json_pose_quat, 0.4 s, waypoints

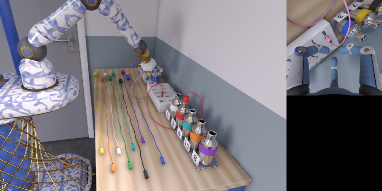R 674 125 137, 48 36 -80, 69 40 60, 28, tips 0 -22 133, 19 11 133, -19 11 133. Base. Camera 316 -892 559, 25 85 -47, 97 -25 6
{"arm": {"position": [0.674, 0.125, 0.137], "rotation": [0.129, 0.464, 0.828, 0.288], "gripper": 0.028, "thumb": [0.000, -0.022, 0.133], "index": [0.019, 0.011, 0.133], "middle": [-0.019, 0.011, 0.133]}, "base": [0.000, 0.000, 0.000]}

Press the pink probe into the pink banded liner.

{"base": [-0.002, 0.038, 0.000]}
